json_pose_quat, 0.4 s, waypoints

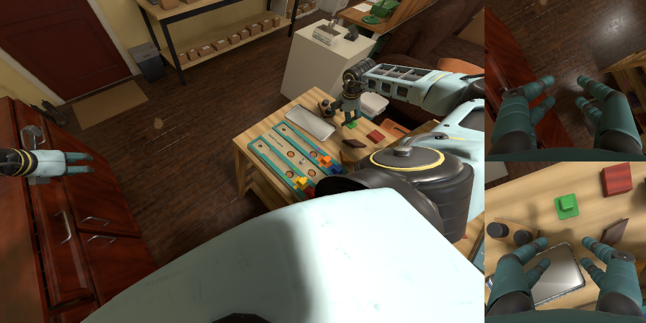R 357 -657 83, -5 -33 -94, -99 13 0, 48, tips 19 -32 131, 19 32 131, -19 32 131, -19 -32 131. L 542 300 166, 41 -13 -90, -31 -95 0, 32, tips 19 24 131, 19 -23 131, -19 -24 131, -19 24 131. Base. Camera 110 -32 604, 43 -23 -88, -47 -88 0
{"right": {"position": [0.357, -0.657, 0.083], "rotation": [0.128, 0.651, -0.740, 0.110], "gripper": 0.048, "thumb": [0.019, -0.032, 0.131], "index": [0.019, 0.032, 0.131], "middle": [-0.019, 0.032, 0.131], "ring": [-0.019, -0.032, 0.131]}, "left": {"position": [0.542, 0.300, 0.166], "rotation": [0.034, 0.963, -0.156, 0.216], "gripper": 0.032, "thumb": [0.019, 0.024, 0.131], "index": [0.019, -0.023, 0.131], "middle": [-0.019, -0.024, 0.131], "ring": [-0.019, 0.024, 0.131]}, "base": [0.000, 0.000, 0.000]}

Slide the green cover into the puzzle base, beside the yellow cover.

{"right": {"position": [0.343, -0.757, 0.070], "rotation": [0.116, 0.730, -0.660, 0.132], "middle": [-0.019, 0.033, 0.131]}, "left": {"position": [0.543, 0.299, 0.165], "thumb": [0.019, 0.025, 0.131], "middle": [-0.019, -0.025, 0.131], "ring": [-0.019, 0.025, 0.131]}}
